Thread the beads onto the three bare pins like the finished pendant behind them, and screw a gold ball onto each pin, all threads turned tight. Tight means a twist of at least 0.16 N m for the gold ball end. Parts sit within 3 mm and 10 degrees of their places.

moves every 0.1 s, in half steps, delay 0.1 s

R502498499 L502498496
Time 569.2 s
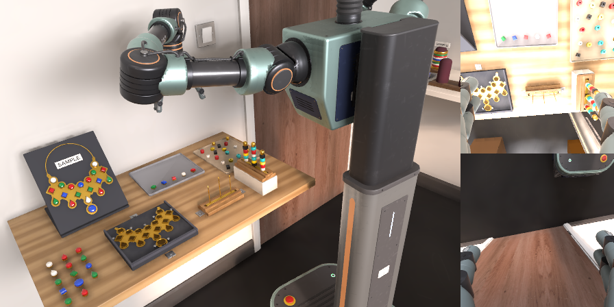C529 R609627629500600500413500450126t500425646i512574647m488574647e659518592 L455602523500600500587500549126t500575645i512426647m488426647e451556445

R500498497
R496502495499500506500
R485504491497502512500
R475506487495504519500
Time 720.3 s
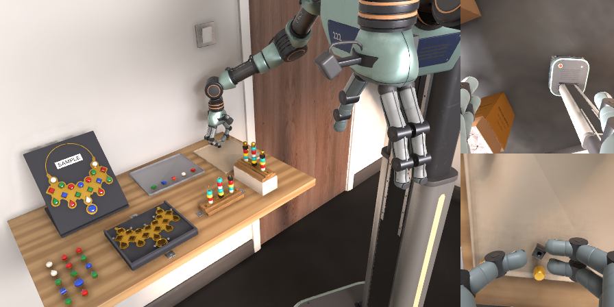C529 R478675587501600500432500427018t500481630i512516630m488517631e549579581 L542556356500600500471500596126t500575645i512426647m488426647e617509334

R501520502
R503516500
R502510499
hold
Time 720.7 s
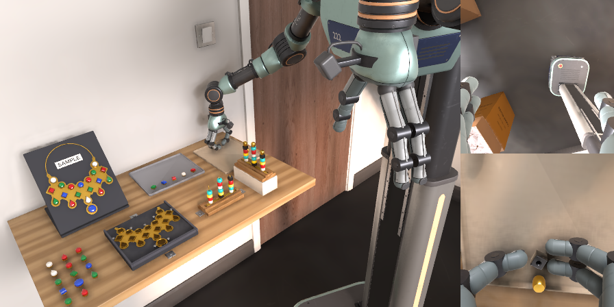C529 R478679587501600500432500427018t500481630i512516630m488517631e547582578 L542557356500600500471500596126t500575645i512426647m488426647e617509334

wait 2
Rt500507500i500495501m500495500
hold
Ri500495500m500495500
Rt500504500i500494500m500495500
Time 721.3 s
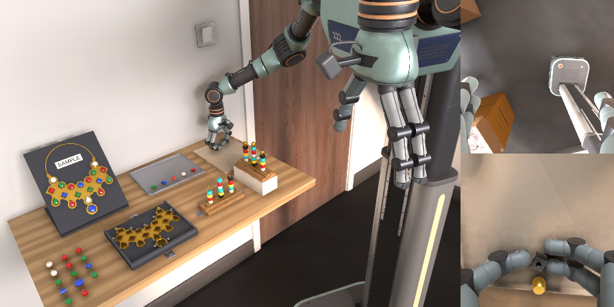C529 R478679587500600500432500427009t500487630i512513631m488514631e547582577 L542556356500600500471500596126t500575645i512426647m488426647e617509334

Rt500498499i500494499m500499499
Rt500498499m500500499
Rt500501499i500500499m500498499
Rt500504498i500500499m500496499
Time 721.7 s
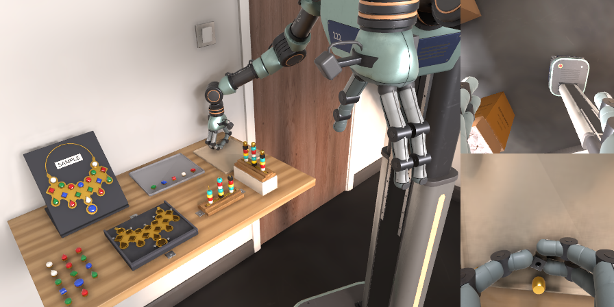C529 R478679587500600500432500427007t500486630i512507631m488513631e547582577 L542557356500600500471500596126t500575645i512426647m488426647e617509334

R502488499501502502500
R502466499501506502500
R501448482500514500500i500499500
R499442447500526500500m500496498
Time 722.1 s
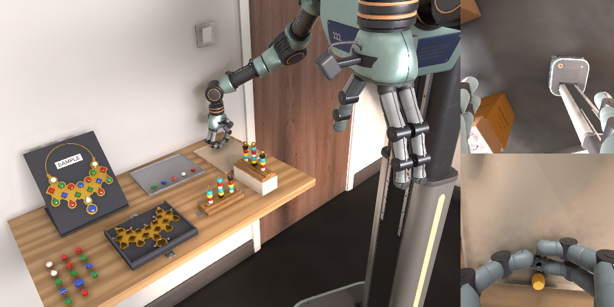C529 R478676586500600500431500428005t500487629i512507630m488512631e548581579 L542557356501600500471500596126t500575645i512426647m488426647e617509334

R496450417500536500500
R495464400500538500500
R493474394499538498500
R495478392497538500500
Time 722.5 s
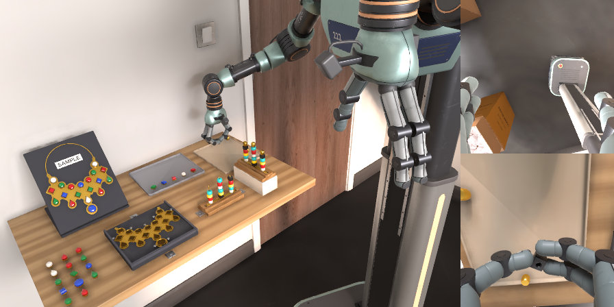C529 R477666571500600501416500445005t500487629i512506630m488512631e551580581 L542556356500600500471500596126t500575645i512426647m488426647e617509334

R494478391498540501500
R495480392500540500500
R493480394500540500500
R495478392500538500500
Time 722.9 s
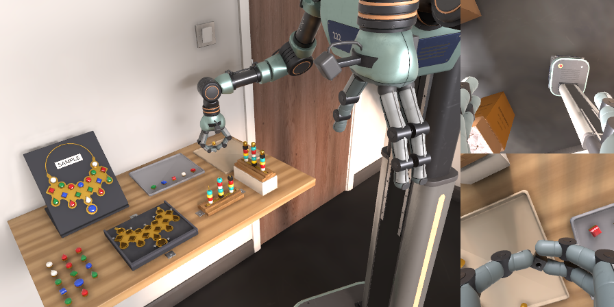C529 R476662548500600500404500471005t500487629i512506630m488512631e552590569 L542557356500600500471500596126t500575645i512426647m488426647e617509334

R495478392500538500500
R495480392500538500500
R495480392500540500500
R494480391500540500500
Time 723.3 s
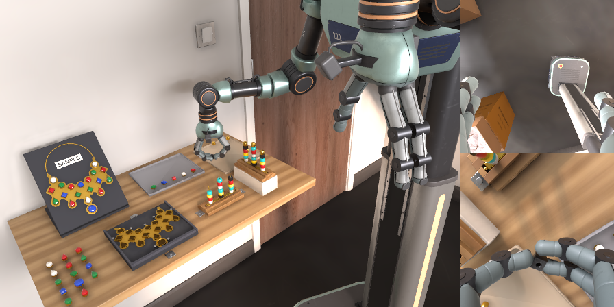C529 R474658525500600500400500499005t500487629i512506630m488512631e550599549 L542557356500600500471500596126t500575645i512426647m488426647e617509334

R493484394500538500500
R495494392500538500500
R497502401500534500500
R497508414498530501500
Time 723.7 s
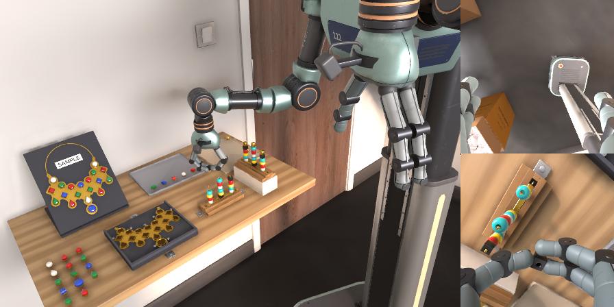C529 R473655502500600501404500528005t500487629i512506630m488512631e549603525 L542557355500600500471500596126t500575645i512426647m488426647e617509334

R497510441498522501500
R499506470498512501500
R500502490500506500500
hold
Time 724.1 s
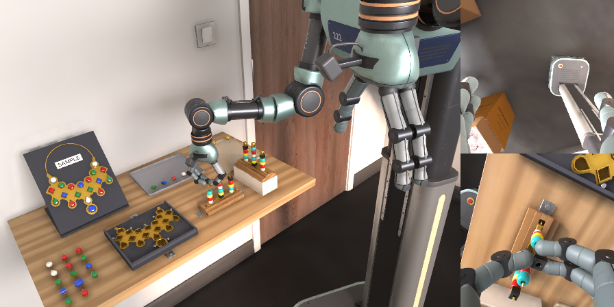C529 R472657488500600500410500543005t500487629i512506630m488512631e548602512 L542557355500600500471500596126t500575645i512426647m488426647e617509334

hold
hold
hold
R504504502
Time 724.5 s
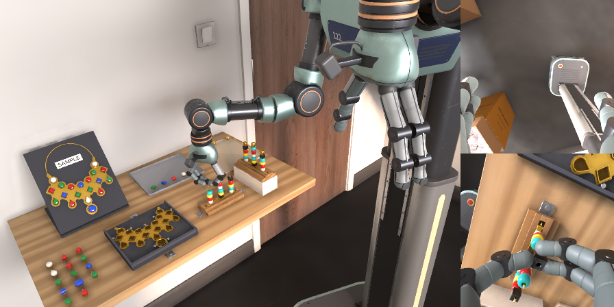C529 R472657488500600500410500544005t500487629i512506630m488512631e548602512 L542557356500600500471500596126t500575645i512426647m488426647e617509334

R504508502
R502512503
R500512503
R501514502
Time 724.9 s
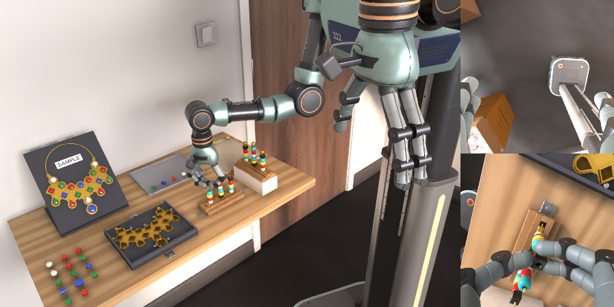C529 R472659488500600500410500544005t500488629i512506630m488512631e548602512 L542557355500600500471500596126t500575645i512426647m488426647e617509334

R501516502
R502516503t500502500m500496498
R502512503
R501506502
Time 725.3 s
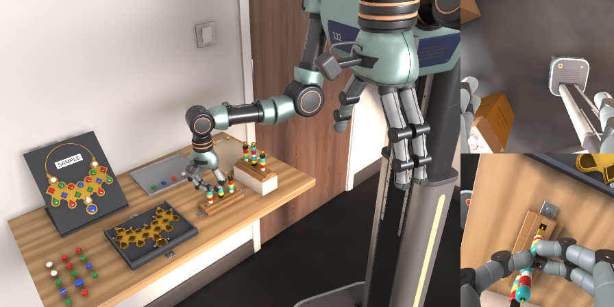C529 R472662488500600500410500544005t500488629i512506630m488512631e548602512 L542557355500600500471500596126t500575645i512426647m488426647e617509334

hold
hold
hold
Rt500501500m500498499
R502496503t500500499m500499500
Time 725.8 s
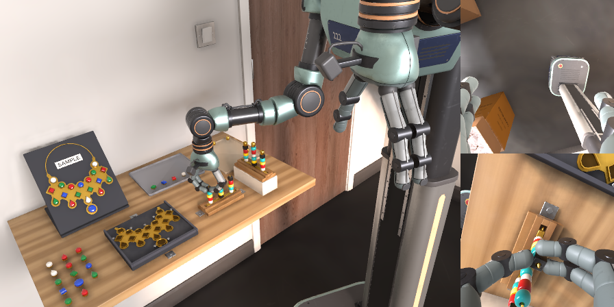C529 R472663488500600500410500544005t500488630i512506630m488512631e548602512 L542557355500600500471500596126t500575645i512426647m488426647e617509334

Rt500498500i500502500m500502500
R501494502t500497500i500503500m500503500
R500482503t500496500i500504500m500504500
R500470503t500498500i500504500
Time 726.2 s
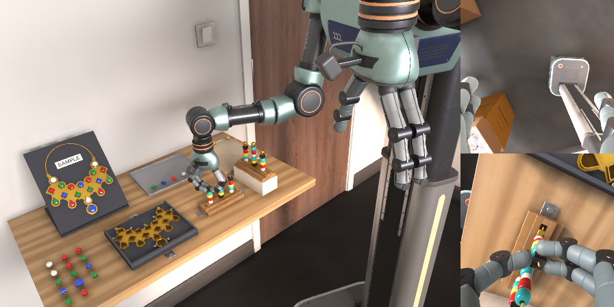C529 R472662488500600500410500544009t500485630i512508630m488514631e548602512 L542557355500600500471500596126t500575645i512426647m488426647e617509334

R501478502i500505501m500500499
Ri500504501
R502498503i500503501
hold
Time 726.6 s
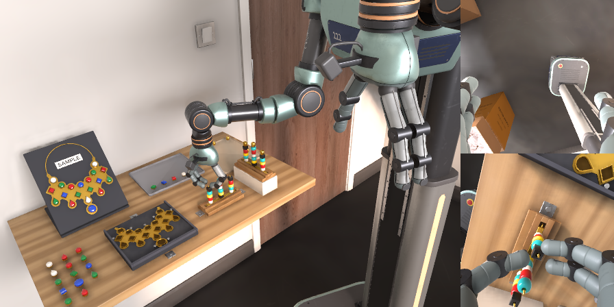C529 R472659488500600500410500544013t500484630i512513630m488515631e548602512 L542557355500600500471500596126t500575645i512426647m488426647e617509334

Ri500502500
Rt500494506i500508506m500506506
Rt500477516i500525516m500524516
Rt500457517i500540517m500540517
R501498502t500451510i500547510m500547510
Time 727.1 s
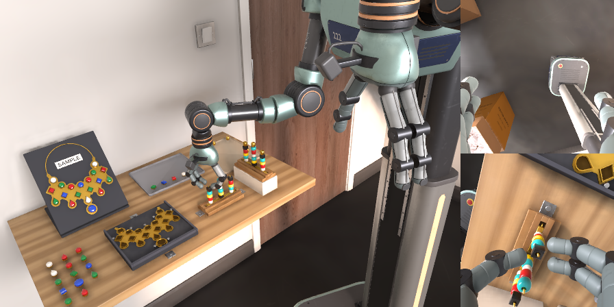C529 R472659488500600500410500544029t500477637i512523638m488522638e548602512 L542557355500600500471500596126t500575645i512426647m488426647e617509334

Rt500464501i500533502
Rt500480497i500519498m500518499
Ri500510498m500510498
hold
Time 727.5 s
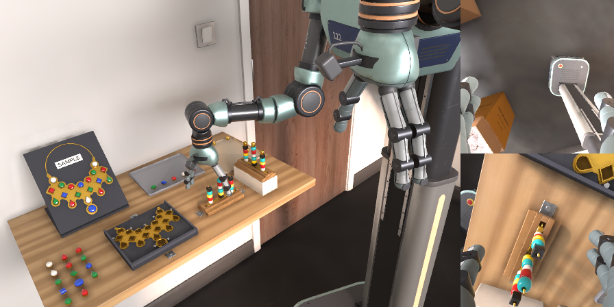C529 R472659488500600500410500544123t500428647i512568648m488568648e548602512 L542557355500600500471500596126t500575645i512426647m488426647e617509334

R501498504498498501500t500503499i500498499m500498499
R503492513498492501500t500512500i500489500m500489500
R505486526500484500500
R506476544500472500500t500511499i500490499m500490499
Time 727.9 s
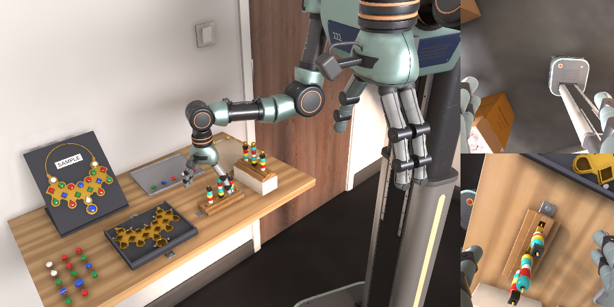C529 R472658489500600500409500542121t500430646i512568647m488568647e549602513 L542557355500600500471500596126t500575645i512426647m488426647e617509334

R507470558500462500500t500507499i500490499m500490499
R508468569500456500500t500506499i500489499m500490499
R510470575499452498500t500505500i500488500m500488500
R510474578499450498500t500506500i500487500m500488500
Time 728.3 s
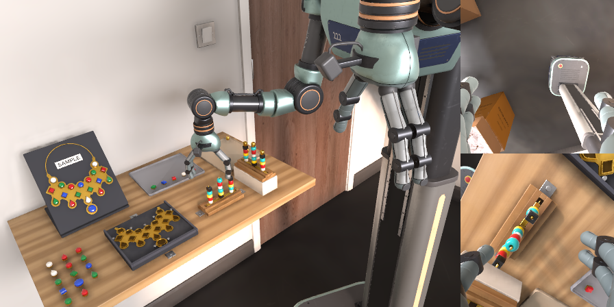C529 R474653500500600500402500518095t500442645i512555646m488554646e550603523 L542557355500600500471500596126t500575645i512426647m488426647e617509334

R511482583500450500500t500507500i500487500m500487500
R509492584500450500500t500508500i500488500m500488500
R509500584500450500500t500509500i500488500m500488500
R508508582500450500500t500509500i500488500m500488500
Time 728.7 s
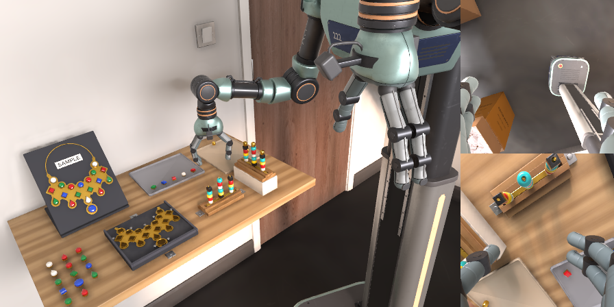C529 R476649517500600500402500481073t500450645i512540646m488540646e550601543 L542557355500600500471500596126t500575645i512426647m488426647e617510334

R508516582500450500500t500509500i500488500m500488500
R510524581500452500500t500510500i500488500m500488500
R513528579500450500500t500512500i500488500m500488500
R518528575500450500500t500512500i500494500m500495500
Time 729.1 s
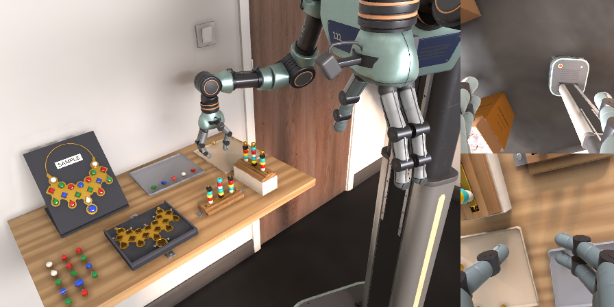C529 R477652534500600500415500447049t500460645i512526646m488526647e552594562 L542557356500600500471500596126t500575645i512426647m488426647e617510334

R524530573500450500500t500512500i500495500m500495500
R531528572500450500500t500512500i500497500m500496500
R537526567500452500500t500506500i500499500m500499500
R543526565500450500500t500503499i500496499m500496499
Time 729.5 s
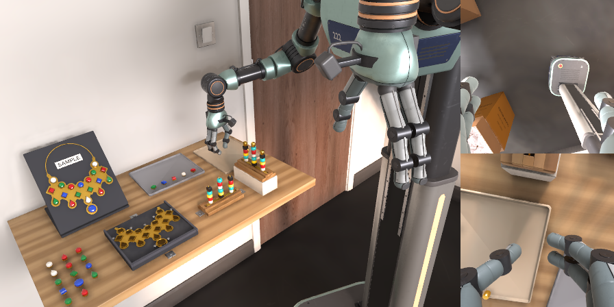C529 R482659549501600500440500420026t500475645i512518647m488519647e555586575 L542557356500600500471500596126t500575645i512426647m488426647e617509334

R548526562500450500500t500503500i500499500m500499500
R553524562500450500500t500502500i500499500m500498500
R555522558500450500500t500504499i500498499m500498499
R556520553500452500500t500502500i500500501m500500501
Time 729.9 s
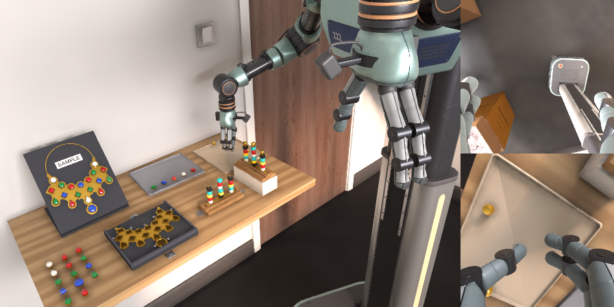C529 R491664563501600500473500404020t500480645i512517646m488516646e560575586 L542557356500600500471500596126t500575645i512426647m488426647e617509334

R554518547500456500500i500499500m500499500
R548514539500462500500t500503499i500498499m500498499
R536510527500472500500t500501501i500501500m500501500
R522506516500484500500i500501500
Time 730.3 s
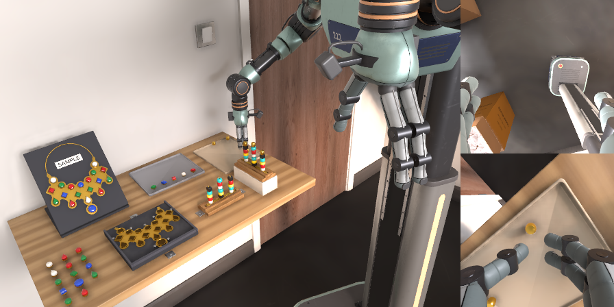C529 R502669573501600500505500400016t500482645i512516646m488515646e564565594 L542557356500600500471500596126t500575645i512426647m488426647e617509334

R512502509500492500500m500502501
hold
hold
hold
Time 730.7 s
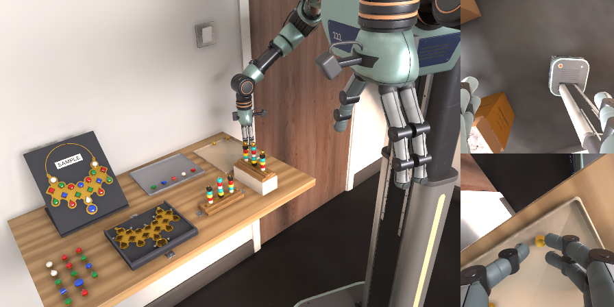C529 R505669575501600500514500401017t500482646i512516646m488517647e564563595 L542557356500600500471500596126t500575645i512426647m488426647e617509334

hold
R502506499
R502516499
R503520500
R503520500
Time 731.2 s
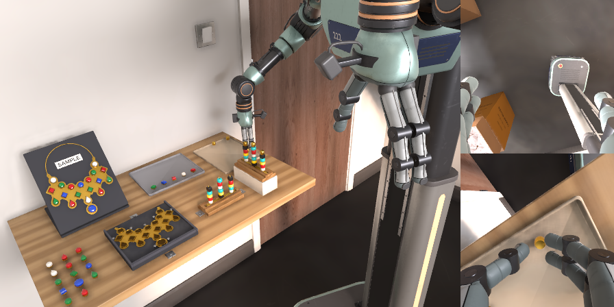C529 R505672575501600500513500401017t500482646i512516646m488517647e565565594 L542557356500600500471500596126t500575645i512426647m488426647e617509334

R503516500
R503510500
R502504499
hold
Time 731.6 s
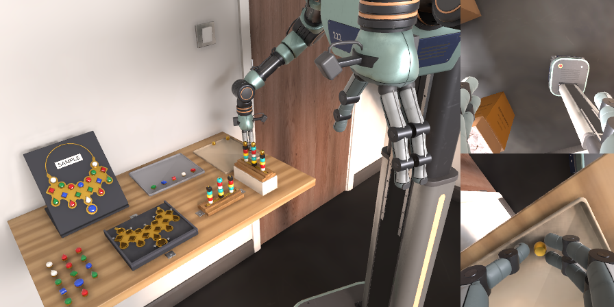C529 R505675575501600500513500401017t500482646i512516646m488517647e567569591 L542557356500600500471500596126t500575645i512426647m488426647e617509334

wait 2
Rt500506500i500496501m500495500
hold
Rt500506499i500495500m500494499
Rt500506500i500494500m500494500
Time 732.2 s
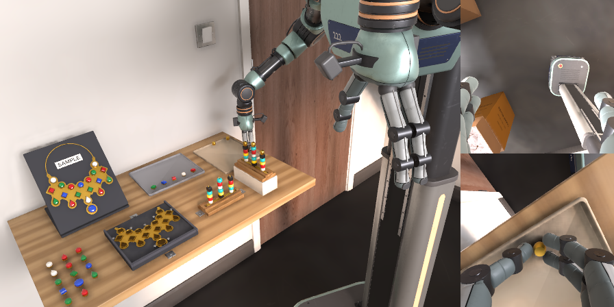C529 R505675575501600500513500401009t500487646i512514647m488513647e567570591 L542557356500600500471500596126t500575645i512426647m488426647e617509334

Rt500501500i500494500m500495500
Rt500502499i500499499m500499499
R501500502t500505497i500497498m500497498
Rt500507497m500497498
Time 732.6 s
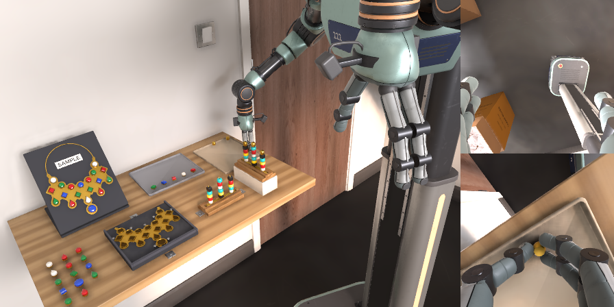C529 R505675575501600500513500401006t500488646i512511647m488511647e567570591 L542557356500600500471500596126t500575645i512426647m488426647e617509334

R501488502498498501500i500496498m500496498
R500468500500494503500
R489452489501484502500m500495498
R471446469500472500500
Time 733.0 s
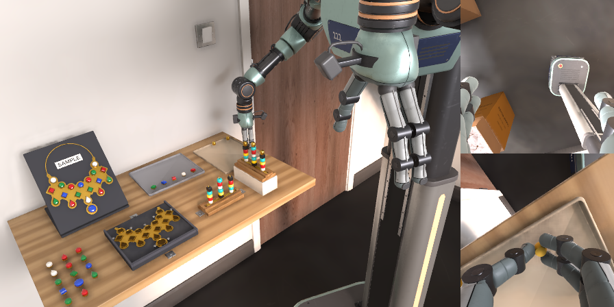C529 R505671575500600500516500401004t500489645i512510646m488511646e566566593 L542556356500600500471500596126t500575645i512426647m488426647e617509334

R454454454499466498500
R443468446499464498500
R440480443500464500500
R441484440500462500500
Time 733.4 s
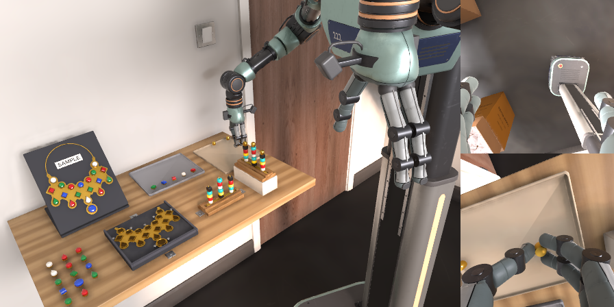C529 R494663565500600500540500408004t500489645i512510646m488511646e561568592 L542557356500600500471500596126t500575645i512426647m488426647e617509334

R441486440500462500500
R439486438500462500500
R442484436501462502500
R448484434501462502500
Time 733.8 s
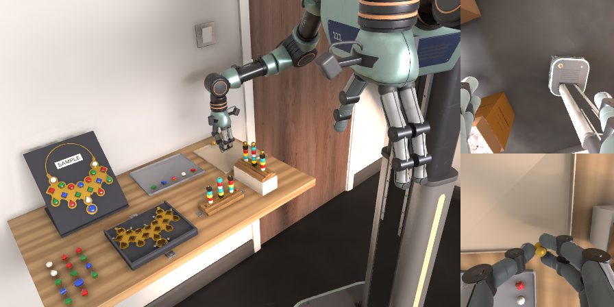C529 R481660552501600500564500423004t500489645i512510646m488511646e556584578 L542557356500600500471500596126t500575645i512426647m488426647e617509334

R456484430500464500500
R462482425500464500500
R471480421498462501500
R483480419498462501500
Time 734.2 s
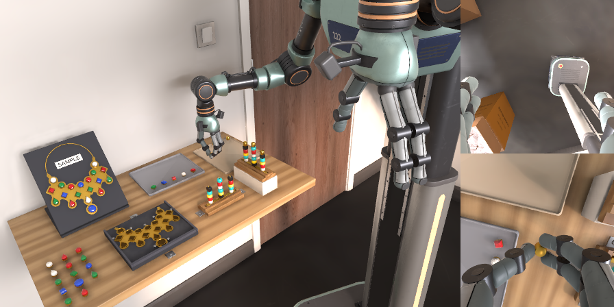C529 R472656536500600500582500443004t500489645i512510646m488511646e549594561 L542557356500600500471500596126t500575645i512426647m488426647e617509334

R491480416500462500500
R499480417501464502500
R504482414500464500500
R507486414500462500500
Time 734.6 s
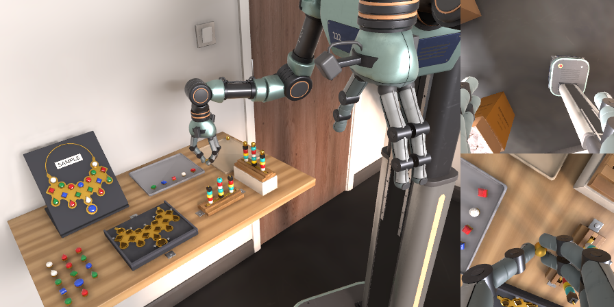C529 R470653518500600500595500468003t500490645i512510646m488510646e546600544 L542557356500600500471500596126t500575645i512426647m488426647e617509334

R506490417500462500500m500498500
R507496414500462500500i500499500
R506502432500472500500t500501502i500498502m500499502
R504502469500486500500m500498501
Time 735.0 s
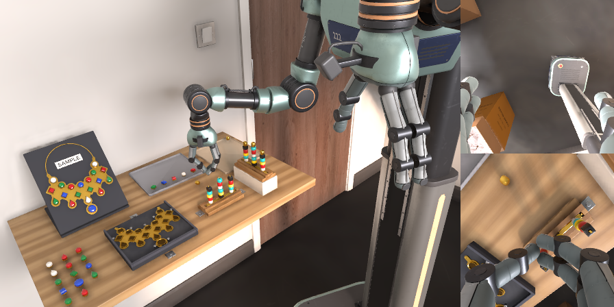C529 R471651499500600500600500495000t500494644i512507645m488507645e546603525 L542557355500600500471500596126t500575645i512426647m488426647e617509334

Ri500497501m500497501
Rt500502499i500498499m500498499
R499502508500504500500i500498499m500498499
R494510522498514501500t500498499i500503499m500502499
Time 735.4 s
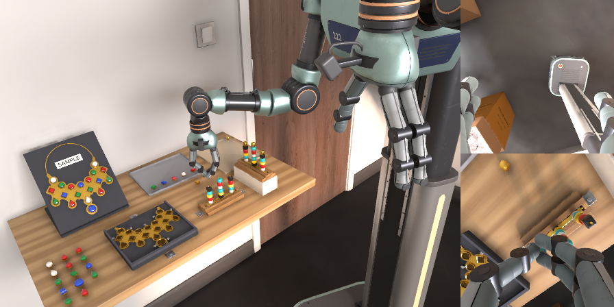C529 R471651497500600501600500499000t500495645i512505647m488505647e547602520 L542557356500600500471500596126t500575645i512426647m488426647e617509334

R487520538498526501500t500490500i500509500m500509500
R482528552498534501500t500487500i500512500m500512500
R479530557498538501500t500489501
R480530559500538500500
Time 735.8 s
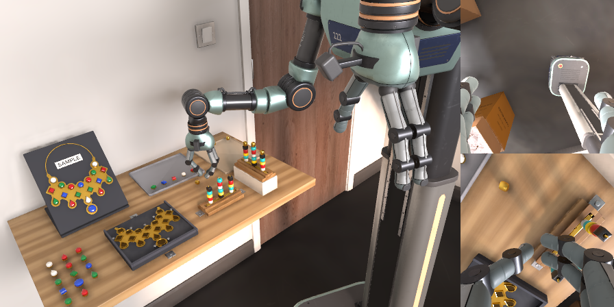C529 R468656505500600500598500479012t500485645i512514646m488514646e545602527 L542557355500600500471500596126t500575645i512426647m488426647e617510334

R480532559500538500500
R479532557500540500500
R480530556500538500500
R480528556500538500500
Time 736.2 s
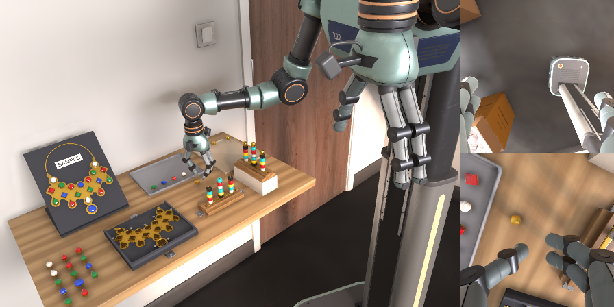C529 R463663517500600500588500452019t500481646i512517646m488517646e541600536 L542557356500600500471500596126t500575645i512426647m488426647e617510334

R482526549500534500500
R489516531501522502500
R495506516
R499500506498502501500
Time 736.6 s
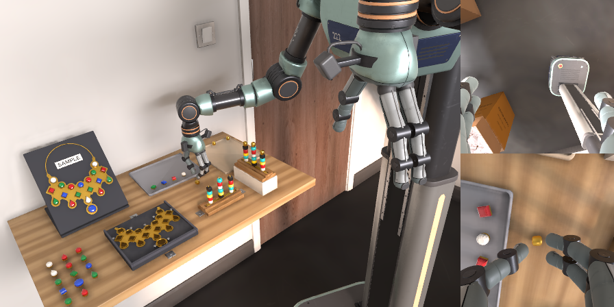C529 R460668525500600500577500436019t500481646i512518646m488517646e537598541 L542556356500600500471500596126t500575645i512426647m488426647e617510334

hold
R501498502500500500500
hold
R503500500500512500500
R503500498500552500500
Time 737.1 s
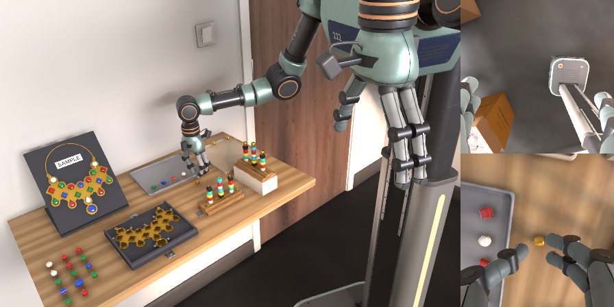C529 R460668526500600500576500435019t500481646i512518646m488517646e537598541 L542557356500600500471500596126t500575645i512426647m488426647e617510334

R503502498500588500500
R503502498501604502500
R505502496500608500500
R505502496500606500500
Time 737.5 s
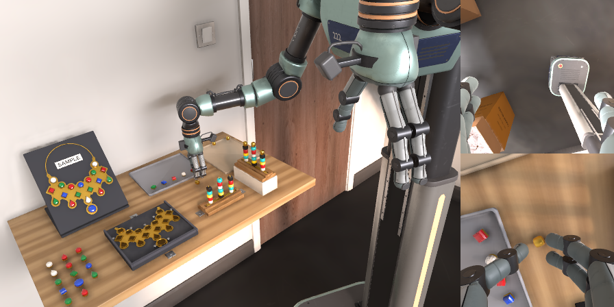C529 R460669525500600500533500405019t500481646i512518646m488517646e537598541 L542557356500600500471500596126t500575645i512426647m488426647e617510334

R505502496500600500500
R503502498500576500500
R503502500500548500500
R503500500500524500500
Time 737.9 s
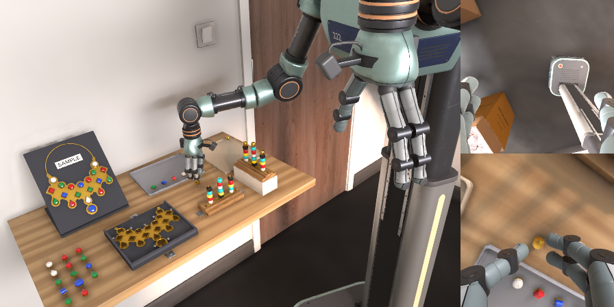C529 R461669524500600500465500406019t500481646i512518646m488517646e538599540 L542557356500600500471500596126t500575645i512426647m488426647e617510334

hold
hold
R501508502
R501518502
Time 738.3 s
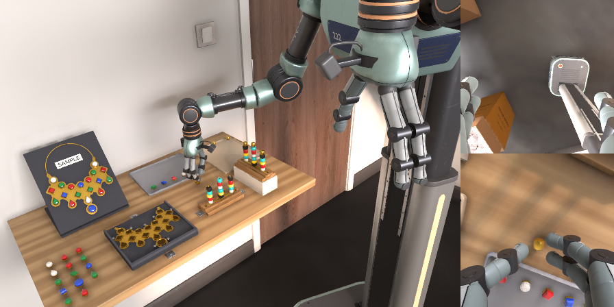C529 R461670524500600500455501411019t500481646i512518646m488517646e538599540 L542557356500600500471500596126t500575645i512426647m488426647e617510334

R501522502
R500522503
R500518503
R501512502
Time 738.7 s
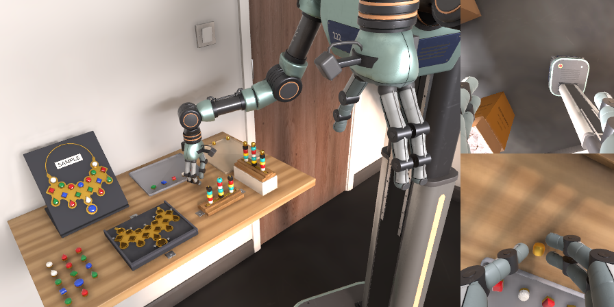C529 R461674524500600500456501410019t500481646i512518646m488517646e537599538 L542557356500600500471500596126t500575645i512426647m488426647e617510334

R503506500
hold
hold
Rt500505500i500496500m500497500
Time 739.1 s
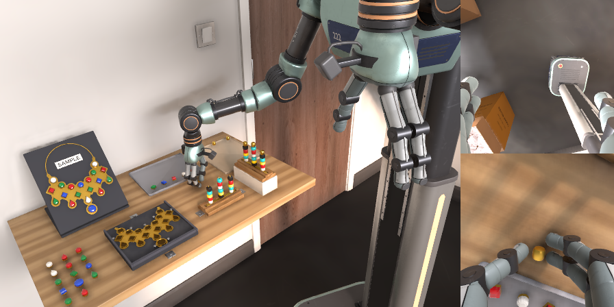C529 R461676524500600501456501410019t500481646i512518646m488517646e537599538 L542557356500600500471500596126t500575645i512426647m488426647e617510334

Rm500496500
Rt500505500i500496500
Rt500505500i500495500m500496500
Rt500505500m500496500
Rt500501500i500495500m500501500
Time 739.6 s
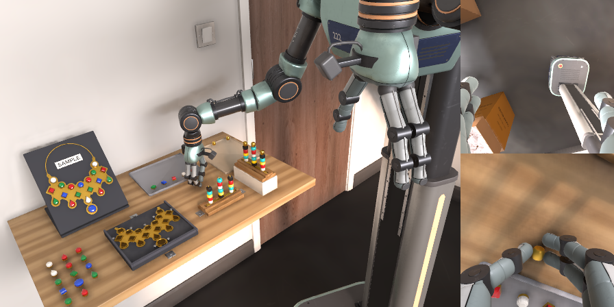C529 R461676524500600501456501410010t500487646i512513646m488514646e537599538 L542557356500600500471500596126t500575645i512426647m488426647e617510334

Ri500495500m500501500
Rt500499499i500495500
Ri500495500
Rt500504499i500499499m500497499
